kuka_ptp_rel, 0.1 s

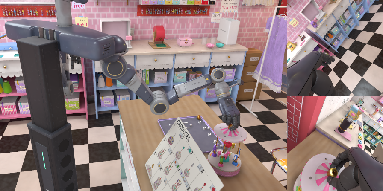R joints 42 49 13 66 -48 -98 71, 337 -684 236, 5 -10 -99, -70 -72 3, 16, tips 17 29 125, 23 61 126, 6 59 125, -10 43 56, -22 42 51. L joints 21 27 11 122 1 -112 -9, 411 368 289, 0 0 -100, -92 -39 1, 96, tips 15 12 123, 21 -106 124, 4 -106 125, -13 -107 122, -28 -104 102. Torso joints 687. Base. Camera -703 -842 858, 77 47 -44, 53 -85 3

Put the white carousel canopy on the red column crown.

R: PTP_REL {A1 -0.01, A2 -0.17, A3 0.04, A4 -0.14, A5 0.04, A6 0.24, A7 0.20}
R: GRIP(1.3)
